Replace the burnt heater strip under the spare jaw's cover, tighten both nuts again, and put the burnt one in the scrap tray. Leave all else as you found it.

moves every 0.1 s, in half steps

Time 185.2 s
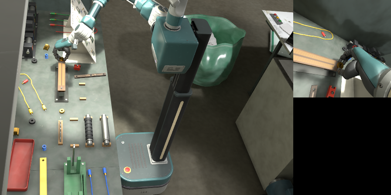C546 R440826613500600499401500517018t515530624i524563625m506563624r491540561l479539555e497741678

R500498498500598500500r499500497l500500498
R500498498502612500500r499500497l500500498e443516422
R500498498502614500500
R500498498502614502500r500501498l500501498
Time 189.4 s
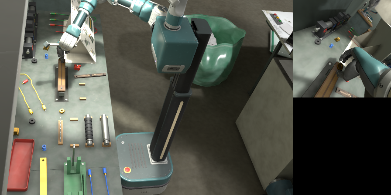C546 R439825612500600499460501591033t515523624i524570625m507571625r490541566l478539559e482739653

R504500497500386500500e536482573
R504500497500388500500e546502588
R504500499500388500500e558518596
R504502499500388500500
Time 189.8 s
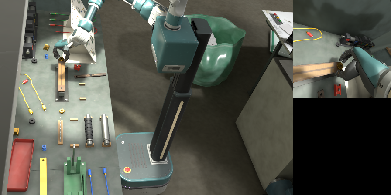C546 R440826612500600500406500535033t515523624i524570625m507571625r490541566l478539559e491738669

R504502499500394500500e566526585
R500498500498432500500
R500500502498472500500
hold
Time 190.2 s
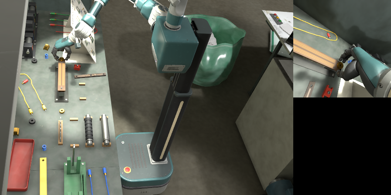C546 R440826613500600500400500494033t515523624i524570625m507571625r490541566l478539559e499740680

hold
hold
hold
Rt500501500i500497500m500497500
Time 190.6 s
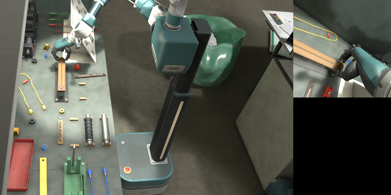C546 R440826613500600500400500495033t515523624i524570625m507571625r490541566l478539559e500741681

Rt500504500i500495500m500495500
Ri500495500m500495500
Ri500495500m500495500
Rt500503500i500495500m500495500
